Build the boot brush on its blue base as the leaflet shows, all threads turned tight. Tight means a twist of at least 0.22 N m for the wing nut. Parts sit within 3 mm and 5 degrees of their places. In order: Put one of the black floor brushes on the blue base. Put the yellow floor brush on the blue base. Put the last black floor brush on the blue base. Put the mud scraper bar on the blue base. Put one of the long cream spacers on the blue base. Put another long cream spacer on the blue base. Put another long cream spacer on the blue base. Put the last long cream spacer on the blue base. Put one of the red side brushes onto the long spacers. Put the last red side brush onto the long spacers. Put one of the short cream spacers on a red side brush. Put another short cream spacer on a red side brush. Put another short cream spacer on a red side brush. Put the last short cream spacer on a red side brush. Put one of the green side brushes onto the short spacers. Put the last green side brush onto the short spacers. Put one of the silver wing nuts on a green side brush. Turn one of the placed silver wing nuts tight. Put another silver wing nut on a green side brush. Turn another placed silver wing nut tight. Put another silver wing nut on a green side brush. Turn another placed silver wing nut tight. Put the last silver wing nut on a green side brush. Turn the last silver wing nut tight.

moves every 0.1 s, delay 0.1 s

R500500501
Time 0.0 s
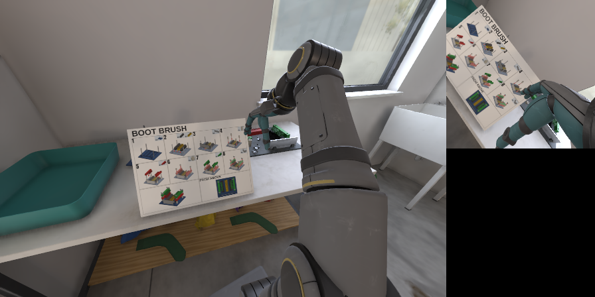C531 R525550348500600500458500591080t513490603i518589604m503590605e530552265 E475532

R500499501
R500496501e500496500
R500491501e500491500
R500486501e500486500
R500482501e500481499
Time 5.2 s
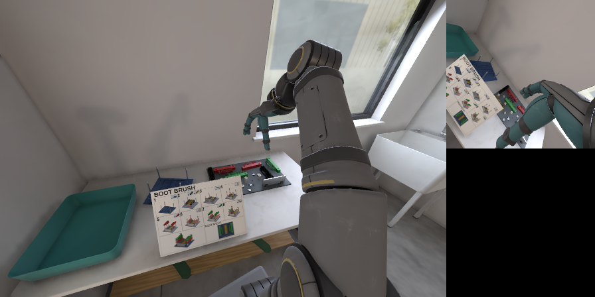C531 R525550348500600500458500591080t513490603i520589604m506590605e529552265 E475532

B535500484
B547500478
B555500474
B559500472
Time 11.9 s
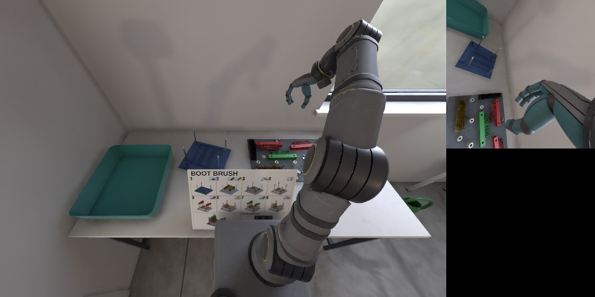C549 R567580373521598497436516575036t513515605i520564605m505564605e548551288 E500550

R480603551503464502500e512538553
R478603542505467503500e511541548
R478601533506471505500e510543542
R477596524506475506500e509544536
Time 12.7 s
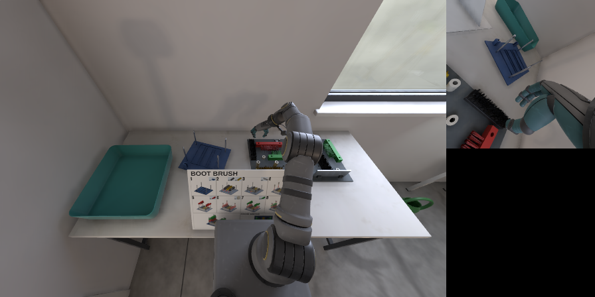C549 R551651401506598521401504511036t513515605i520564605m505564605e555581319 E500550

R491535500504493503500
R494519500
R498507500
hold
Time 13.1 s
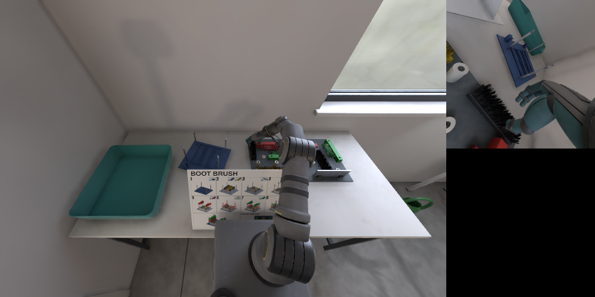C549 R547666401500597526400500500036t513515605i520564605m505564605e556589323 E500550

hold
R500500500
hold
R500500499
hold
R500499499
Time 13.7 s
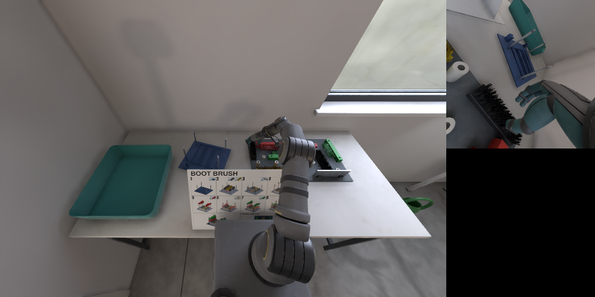C549 R547667401500597526400500501036t513515605i520564605m505564605e556589323 E500550

hold
hold
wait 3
R502510503
R504519506500501500500
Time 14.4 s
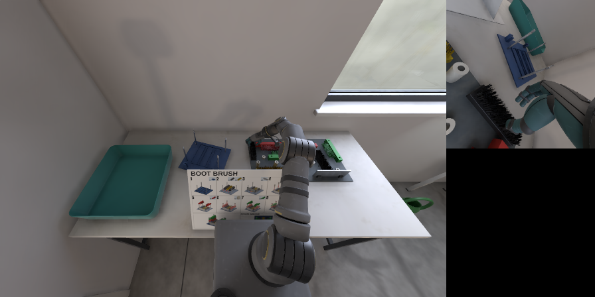C549 R547667401500597526400500501036t513515605i520564605m505564605e556588323 E500550

R504525505
R503522503
R501514501
hold
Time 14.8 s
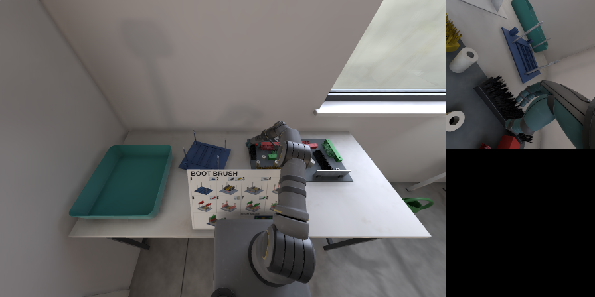C549 R548675403500597526400500501036t513515605i520564605m505564605e557595325 E500550

hold
hold
Rt500503500i500497500m500498500
Rt500509500i500491500m500492500
Rt500502500i500499500m500499500
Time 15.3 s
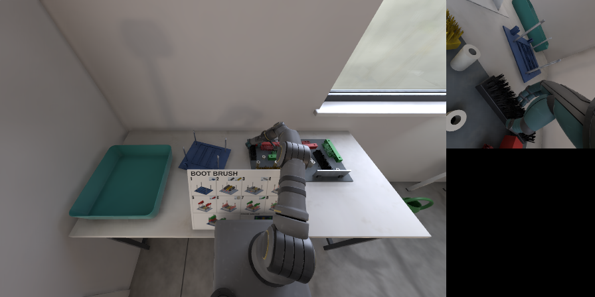C549 R548676403500597526400500501033t513516605i520562606m505562605e557596325 E500550

Rt500506499i500498499m500498499
Rt501510498i500496499m500497499
Rt501513497i499494499m500495499
Rm500495499
Rt501512497i499492498m499493498
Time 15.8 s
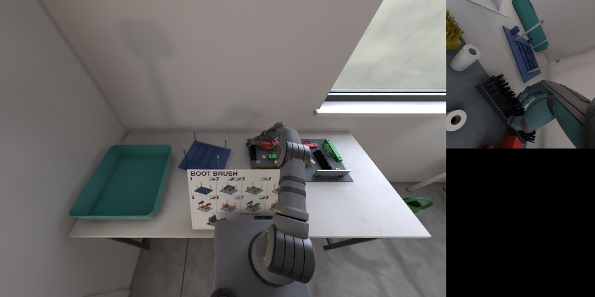C549 R548676403500597526400500501026t513521604i520559605m506560605e557596325 E500550

hold
hold
R501488500
R500476499
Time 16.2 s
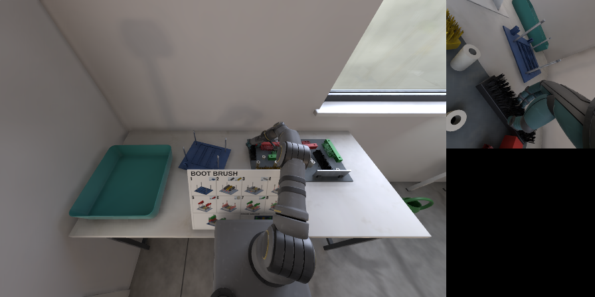C549 R548676403500597526400500501025t513521604i520559605m505559605e557596325 E500550

R495463499500501500500
R488456498
R474453498499503500500
R462453497499504500500e477463487
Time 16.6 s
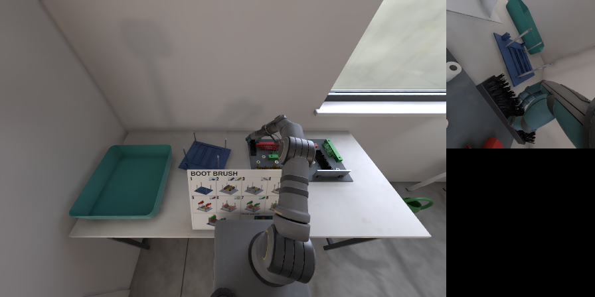C549 R545663403501597526400500503025t513521604i520559605m505559605e556588323 E500550

R453453496500505500500e473463485
R450453496500505500500
R450458496500505500500
R449466496500505500500t500513497
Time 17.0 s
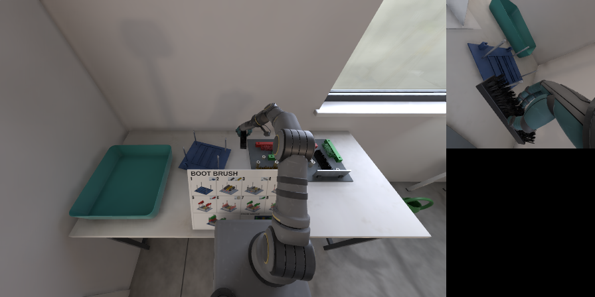C549 R528645402503597526400500509025t513521604i520559605m505559605e547575317 E500550

R445478495500505500500
R440489495500506501500
R436497494500506501500
R436501494500507500500
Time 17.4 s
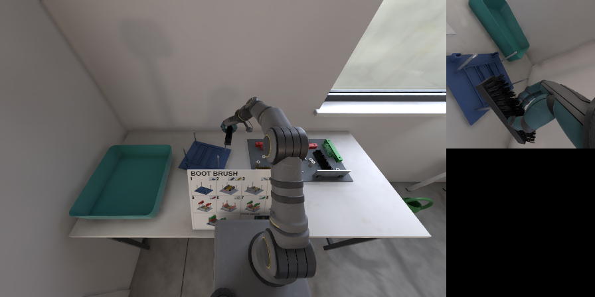C549 R507638400504597525401500516025t512521604i520559605m505559605e539568313 E500550

R442510495500506500500
R448522496500505500500
R452535496500505501500
R453543496500505501500
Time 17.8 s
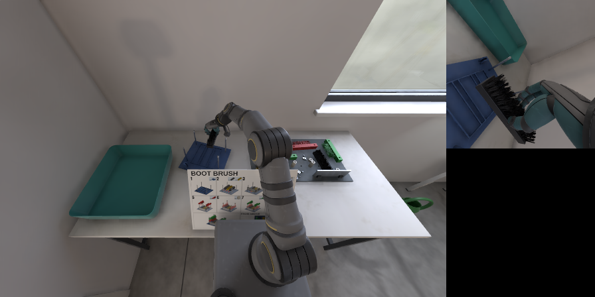C549 R483645398507597524403500524025t512521604i520559605m505559605e527571313 E500550

R453547496500505500500
R456548497500504500500e471530509
R464544497501504500500
R475538498
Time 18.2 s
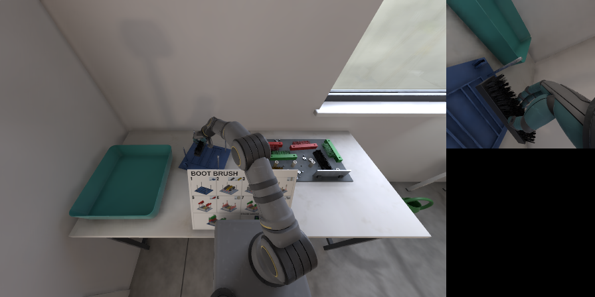C549 R468661397508597524404501529025t512521604i520559605m505559605e520578316 E500550

R488523499
R496510499
hold
hold
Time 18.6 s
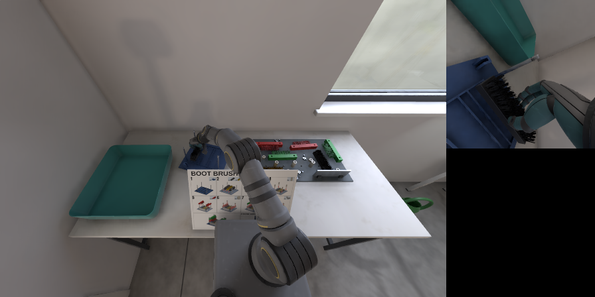C549 R463669396508597524405500531025t512521604i520559605m505559605e515585318 E500550

hold
hold
hold
R502498500
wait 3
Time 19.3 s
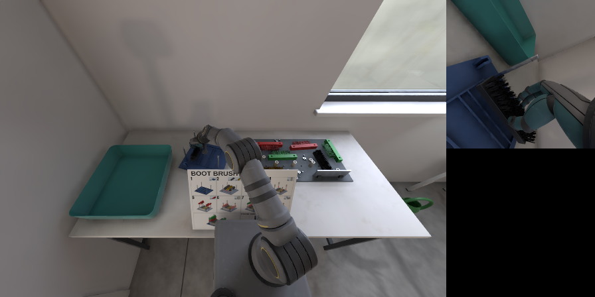C549 R464669396508597524405500531025t512521604i520559605m505559605e515585318 E500550

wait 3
R500502500500501495500
R499505500500502490500
R497506500500502486500
R497506500500502487500
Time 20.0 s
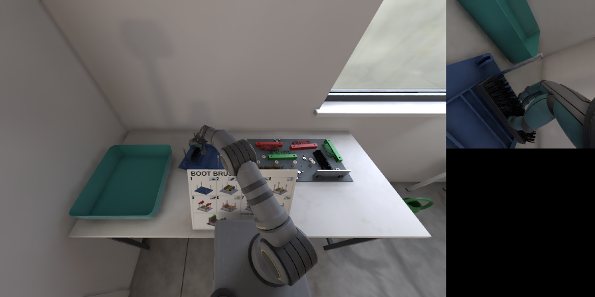C549 R463670396516596524406508532025t512521604i520559605m505559605e512586317 E500550

R498507500501502491500
R500507500501501496500
R500505499
R501503498
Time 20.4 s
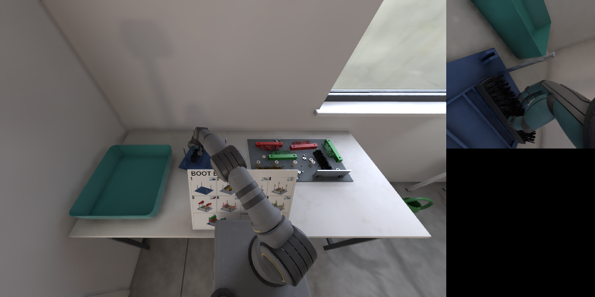C549 R463673396526593524408517534025t512521604i520559605m505559605e505590314 E500550

R501502498498500501500
R501502499496500501500
R501503501495499502500
R500503502496499501500
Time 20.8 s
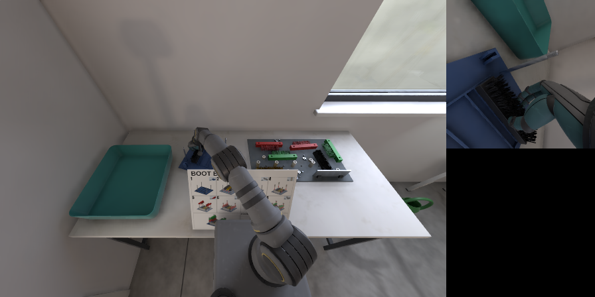C549 R463674396526594521407517534025t512521604i520559605m505559605e506591315 E500550

R498502502497499501500
R497500502499499501500
R500500501502499505500
R503501499503500509500
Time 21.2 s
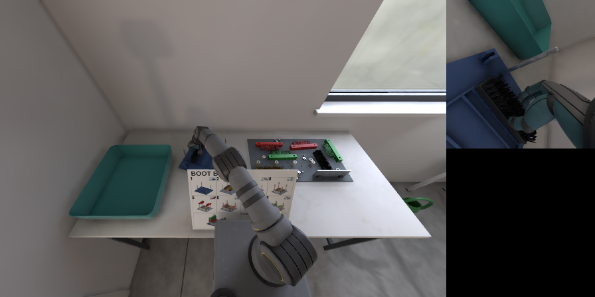C549 R462675397524595519407517532025t512521604i520558605m505559605e506595317 E500550

R506502498504500512500
R506502498504500512500
R505502499503500509500
R504501499
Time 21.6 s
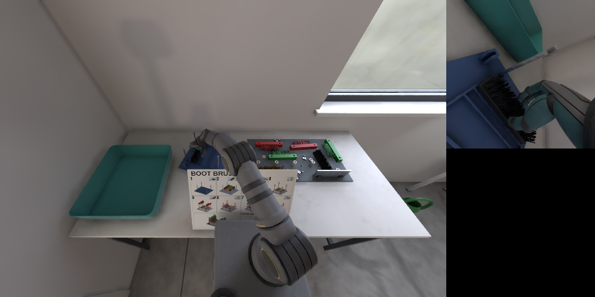C549 R463676396509597524405501532025t512521604i520558605m505559605e515589319 E500550

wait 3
Rt501507498i500497499m500497499
Rt501500500i500499500m500499500
Rt500499500i500501500m500501500
Rt500498500i500501500m500502500
Rt500498500i500502500m500502500
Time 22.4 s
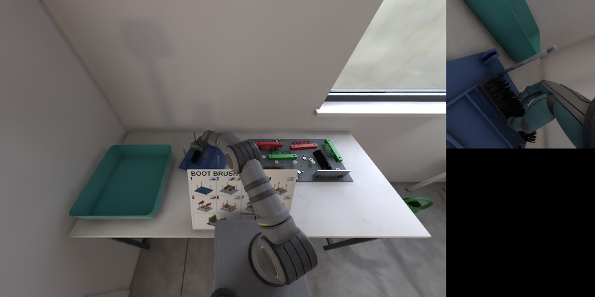C549 R464676396508597524405500532028t512519604i520559605m505560605e516589320 E500550

Rt500497500i500503500m500503500
R501499501i500503500
Rt500497500i500501500m500501500
Rt501498500i500501500
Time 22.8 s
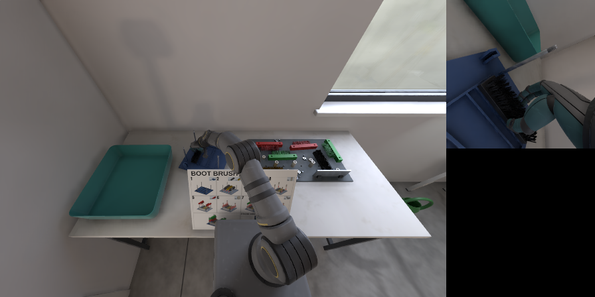C549 R464677396508597524405500532034t512516604i520563605m505563605e516589320 E500550

hold
hold
R501488500m501501500
R501475500
R501459499
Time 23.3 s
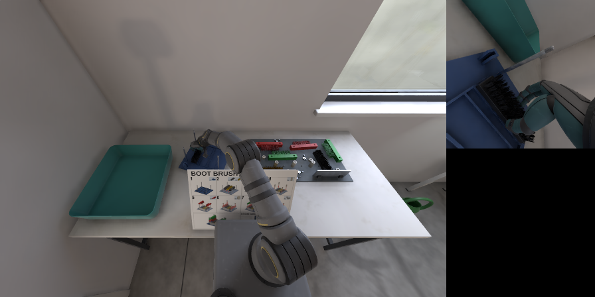C549 R464674396508597524405500532036t513515604i520563605m505563605e516589319 E500550

R501448499
R501438500
R500431500e496473480
R501427500
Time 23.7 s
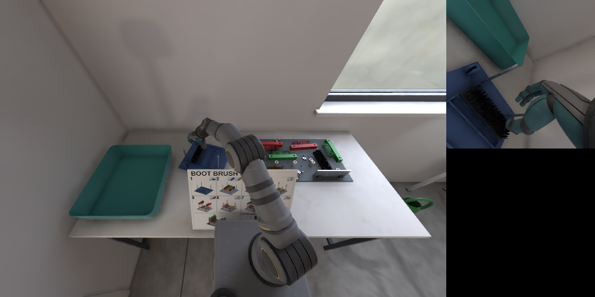C549 R464655396508597525405500532036t513515604i520563605m506564605e516579315 E500550

R501427500
R502433500
R501442500
R501463500
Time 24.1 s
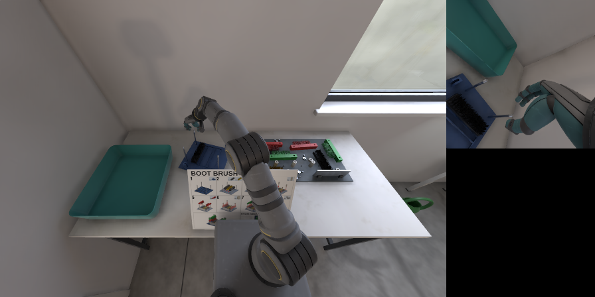C549 R464629396508597525405500532036t513515604i520563605m506564605e516571308 E500550

R501483500
hold
hold
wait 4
R501500500
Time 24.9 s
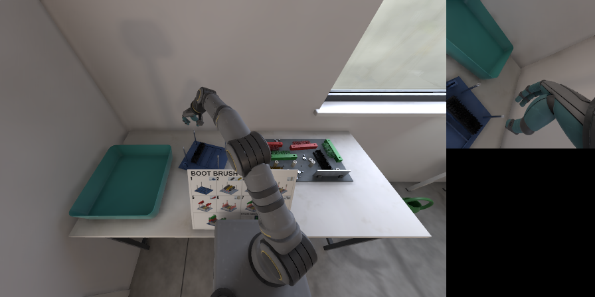C549 R464622396508597524405500532036t513515604i520563605m506564605e516570307 E500550

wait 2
R503501500500499499500
R511509501499496495500
R527523500498490489500
R548539498497482482500e513506513
R569552494494473476500e521509517
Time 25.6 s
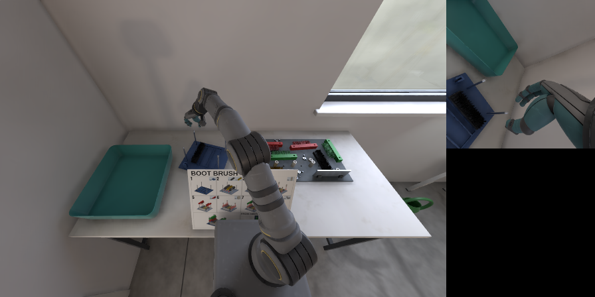C549 R468626396513596524404506527036t513515604i520563605m506564605e517571309 E500550

R586559488490464472500e528513522
R599561481485457472500e535516523
R608558472481451476500e542516522
R611550465476447482500e547518519
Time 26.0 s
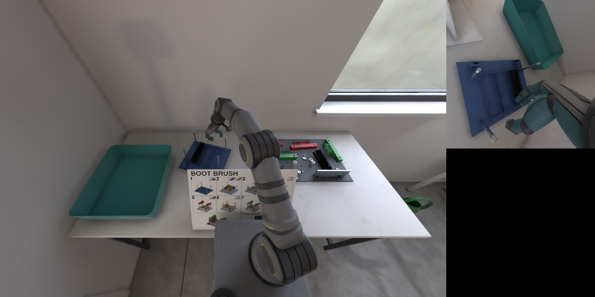C549 R497647392534591524409538484036t513515604i520563605m506564605e526575316 E500550

R607540460473445488500e550519515
R600529459472447495500e551519510
R589520460472452501500e550518505
R577512463474458505500e546516501
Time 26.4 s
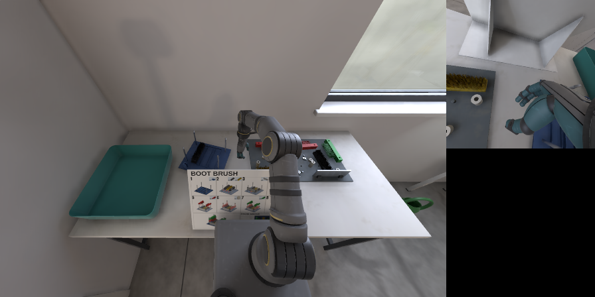C549 R536663378534592520450535421036t513515604i520563605m506564605e544581321 E500550

R562507468477466507500e539514498
R548503475482474507500e531511496
R532501482487482506500e521508497
R518500490493490503500e512504498
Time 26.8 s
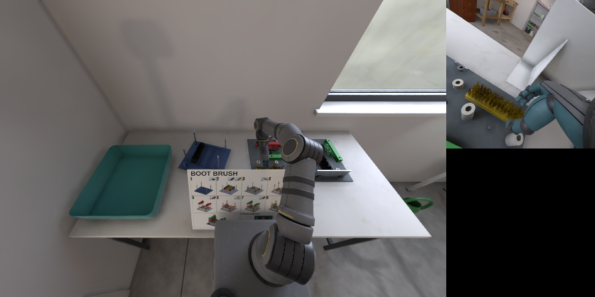C549 R560667366520598505491506401036t513515604i520563605m506564605e559586321 E500550

hold
hold
hold
hold
hold
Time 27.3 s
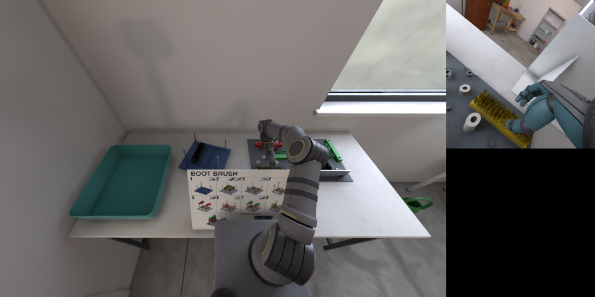C549 R565667363517598500500500400036t513515604i520563605m506564605e563587320 E500550

R500499500
R499499500
hold
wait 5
R504510499
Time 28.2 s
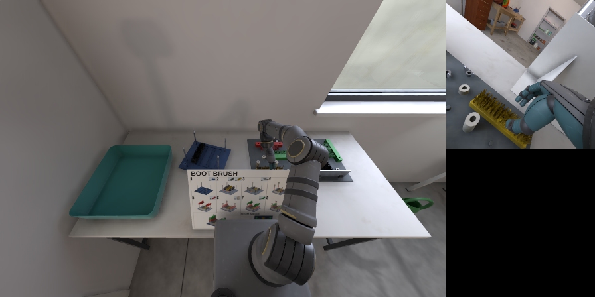C549 R564667363517598500500500400036t513515604i520563605m506564605e562587320 E500550

R507520499
R506525500499501500500
R503522500
R501514500
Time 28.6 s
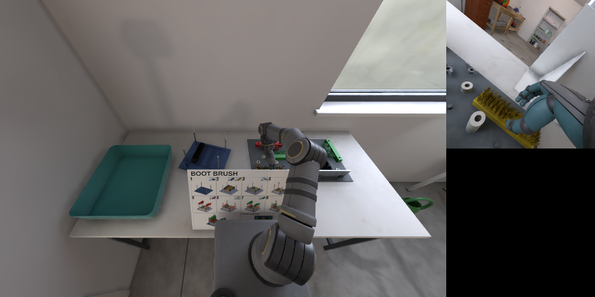C549 R566673363517598500500500400036t513515604i520563605m506564605e563590321 E500550

hold
hold
hold
Rt500503500i500498500m500498500
Rt500508500i500492500m500492500
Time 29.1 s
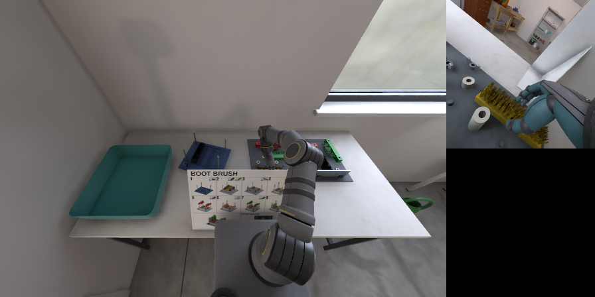C549 R566676363518598499499499400036t513515604i520563605m506564605e563593322 E500550

Rt500502500i500499500m500499500
Rt500506499i500498500m499498500
Rt501510498i500497499m499497499
Rt501513497i499494499m500495498
hold
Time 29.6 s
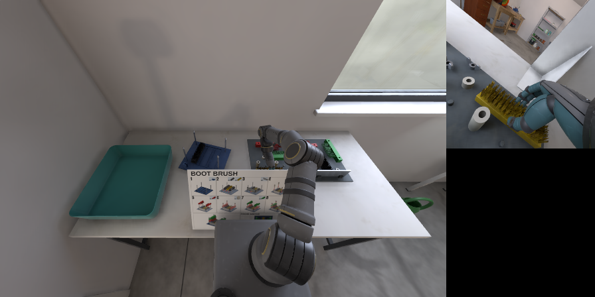C549 R566676363518598499499499400027t513521604i520560605m505560605e563593322 E500550

Rt501512497i499493498m500493498
hold
Ri500493499
Rm500494499
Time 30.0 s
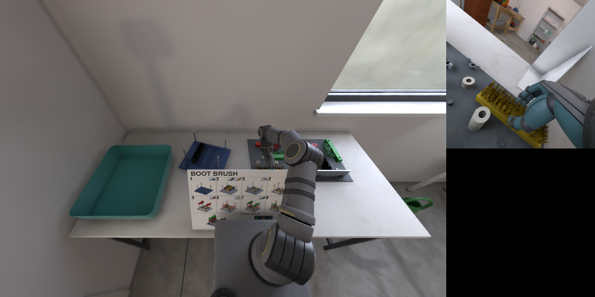C549 R566676363518598499499499400025t513521604i520559605m505559605e563593322 E500550

hold
R500498500
R500489500
R500477500
